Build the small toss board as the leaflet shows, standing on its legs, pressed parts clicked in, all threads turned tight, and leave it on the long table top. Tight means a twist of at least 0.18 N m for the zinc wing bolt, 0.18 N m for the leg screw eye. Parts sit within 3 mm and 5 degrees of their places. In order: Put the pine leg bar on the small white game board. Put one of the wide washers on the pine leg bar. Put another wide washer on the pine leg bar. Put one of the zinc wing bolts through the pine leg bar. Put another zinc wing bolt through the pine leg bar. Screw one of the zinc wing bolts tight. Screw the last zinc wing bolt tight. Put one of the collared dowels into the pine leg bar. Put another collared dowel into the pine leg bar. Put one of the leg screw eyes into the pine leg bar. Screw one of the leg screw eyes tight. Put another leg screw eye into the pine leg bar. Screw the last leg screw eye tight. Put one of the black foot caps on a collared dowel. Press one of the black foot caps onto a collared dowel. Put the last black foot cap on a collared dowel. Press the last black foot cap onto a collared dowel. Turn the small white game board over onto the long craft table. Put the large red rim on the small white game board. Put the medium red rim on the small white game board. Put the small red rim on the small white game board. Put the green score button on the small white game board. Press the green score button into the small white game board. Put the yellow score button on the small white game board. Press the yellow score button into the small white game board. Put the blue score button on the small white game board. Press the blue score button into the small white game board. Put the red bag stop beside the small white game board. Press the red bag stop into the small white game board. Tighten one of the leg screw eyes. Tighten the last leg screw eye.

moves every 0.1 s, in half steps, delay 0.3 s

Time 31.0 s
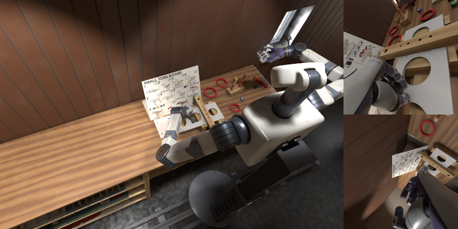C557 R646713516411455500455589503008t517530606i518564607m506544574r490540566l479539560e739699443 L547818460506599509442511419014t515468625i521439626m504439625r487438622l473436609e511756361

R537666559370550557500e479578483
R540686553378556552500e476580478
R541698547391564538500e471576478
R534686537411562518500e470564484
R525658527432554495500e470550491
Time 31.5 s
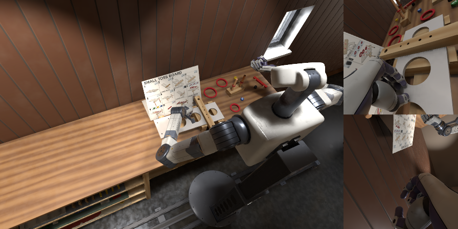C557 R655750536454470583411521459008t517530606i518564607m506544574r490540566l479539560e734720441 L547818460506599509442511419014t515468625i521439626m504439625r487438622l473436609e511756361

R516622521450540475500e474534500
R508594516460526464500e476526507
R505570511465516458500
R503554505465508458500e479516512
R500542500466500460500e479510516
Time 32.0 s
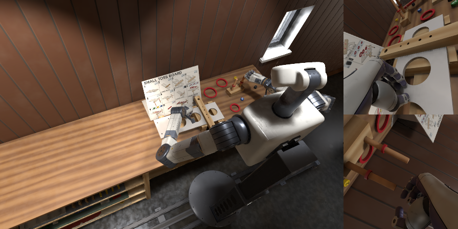C557 R664793543500529596400503499008t517530606i518564607m506544574r490540566l479539560e727735438 L547818460506599509442511419014t515468625i521439626m504439625r487438622l473436609e512755361

R497534492466494463500e479508519 Lt499504500
R497526488465492465500e479508519
R495516482465488468500e479508519
R496508476464484471500e481506518
R496500472465482475500e481504518
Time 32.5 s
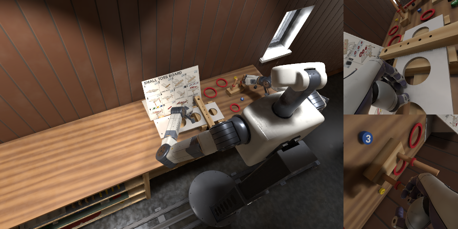C557 R665806542516553583407536495008t517530606i518564607m506544574r490540566l479539560e721739442 L547818460506599509442511419014t515468624i521439626m504439625r487438622l473436609e512755361

R495494470464480478500e481504518
R495490467465480480500e481502518 Lt499503502
R497488466466478484500e482502517
R497486463465478487500e484502515
R499484462466478489500e486502514
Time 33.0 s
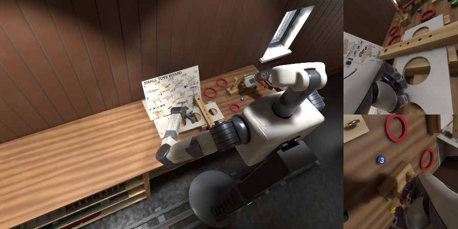C557 R664807534518572567420550468008t517530606i518564607m506544574r490540566l479539560e716740446 L547818460506599509442511419014t515468624i521439626m504439625r487438622l473436609e512756361

R501484458466480492500e486500512
R505484456465482497500e488500510
R507486457462486501500e489500509
R508486458463488503500e491500508
R508486458464490504500e493500507
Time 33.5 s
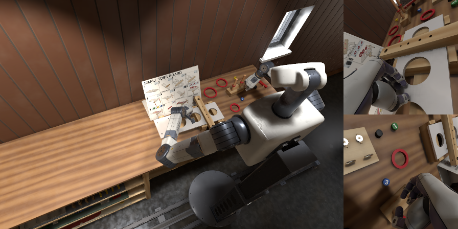C557 R664803522514587547434543439008t517530606i518564607m506544574r490540566l479539560e713741449 L547818460506599509442511419013t515468625i521439626m504439625r487438622l473436609e511756361

R510486460467492505500e495500503
R509486463468494507500e495500503
R510486467471494507500e498500504
R507488474476496507500e498500504
R506490479480496506500
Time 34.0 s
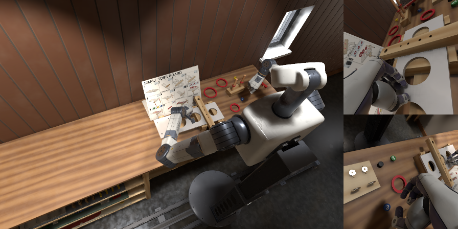C557 R666799509507598520440520423008t517530606i518564607m506544574r490540566l479539560e711741451 L547818460506599509442511419013t515468625i521439626m504439625r487438622l473436609e511755361

R504492485484496505500 Lt500504501
R503494491489498502500
R501496497494500502500
hold
R498502501
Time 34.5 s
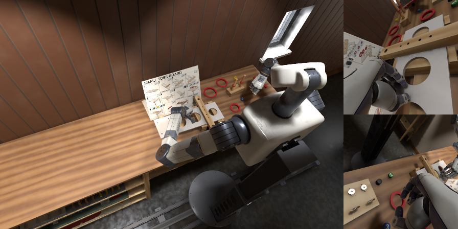C557 R668796502500600502442502418008t517530606i518564607m506544574r490540566l479539560e711741451 L547818460506599509442511419013t515468625i521439626m504439625r487438622l473436609e511756361

hold
R499502503499500498500
hold
R500506500500494500500
R503518491500484500500e505492504
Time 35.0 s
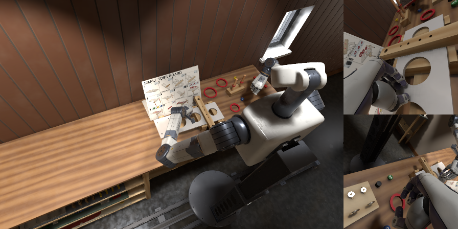C557 R668795501500600500442500418008t517530606i518564607m506544574r490540566l479539560e711741451 L547818460506599509442511419014t515468625i521439626m504439625r487438622l473436609e511756361

R510534479500468500500e508488504 Lt499504500
R517554467500448500500e508484509
R521570455499434498500e503494505
R525576447499428498500 Lt499504501
R525576447497426499500
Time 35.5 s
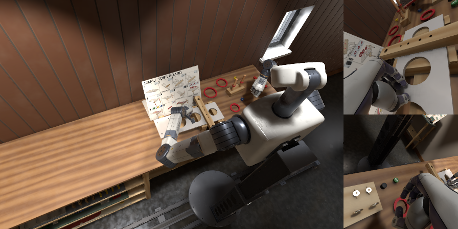C557 R670800498500600500456500410008t517530606i518564607m506544574r490540566l479539560e712739452 L547818460506599509442511419014t515468624i521439626m504439625r487438622l473436609e511755361

R523576448497426499500
R521566455500436500500
R514550467500452500500 Lt499503502
R508530483500472500500
R503514493499488498500
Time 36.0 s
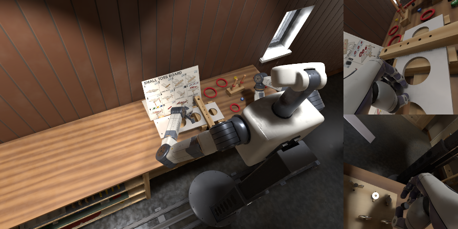C557 R676819485500600500518499402008t517530606i518564607m506544574r490540566l479539560e712740451 L547818460506599509442511419014t515468624i521439626m504439625r487438622l473436609e511756361

R500504500
hold
hold
R498506504 Lt499504501
R497514502
R497524502
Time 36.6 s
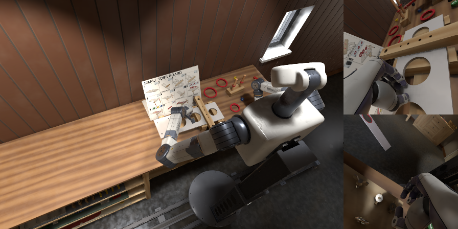C557 R678824481501600500536500407008t517530606i518564607m506544574r490540566l479539560e712742450 L547818460506599509442511419013t515468625i521439626m504439625r487438622l473436609e511756361

R497532502
R497532502
R497528502
R497520502
R499514503
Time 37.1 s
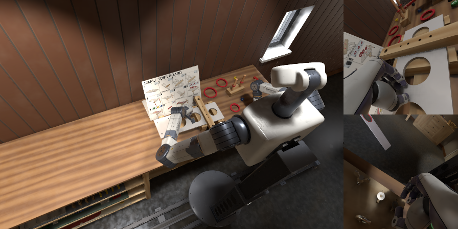C557 R677828481501600500535499407008t517530606i518564607m506544574r490540566l479539560e709743450 L547818460506599509442511419013t515468625i521439626m504439625r487438622l473436609e511756361

R499510503
hold
R497504502
Rt500505501i500496501
Lt500504500
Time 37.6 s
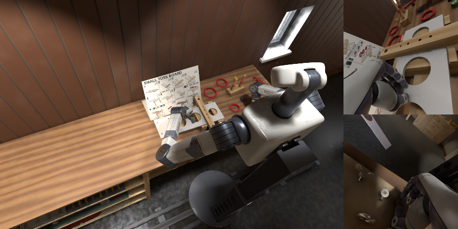C557 R677833481501600500536499407008t517530606i518563607m506544574r490540566l479539560e707745450 L547818460506599509442511419013t515468625i521439626m504439625r487438622l473436609e511756361

Rt500504500i500496501
Rt500501500
Rt500500499i500498499m500500499r500500499
Rt501502498i501496498m500500497r500500497l500500498
hold
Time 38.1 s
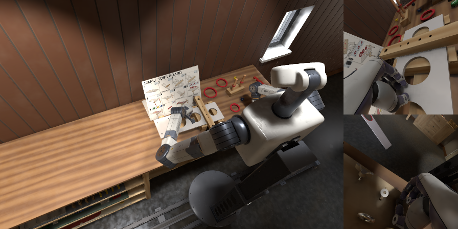C557 R677833481501600500536499407004t517533607i518561608m506543574r490540566l479539560e707745450 L547818460506599509442511419013t515468624i521439626m504439625r487438622l473436609e511756361

Ri501496499m500500497r500500497l501500497 Lt499504502
Rt500503499m500500497r500500497
Rm500500497r500500497l501501497
Rm500500497r500500497
Lt499505501
R499504503m500500497r500501498l500501498
R499500503
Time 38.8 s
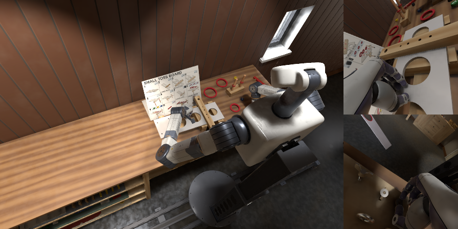C557 R677833481501600500536499407004t518533606i519560607m506544569r490540561l480539556e707745450 L547818460506599509442511419013t515467624i521439626m504439625r487438622l473436609e511756361

R501494504
R499488503m500501499r499501499l500501499
R495482503 Lt500504501
R487478502
R468464502500502500500r500501499
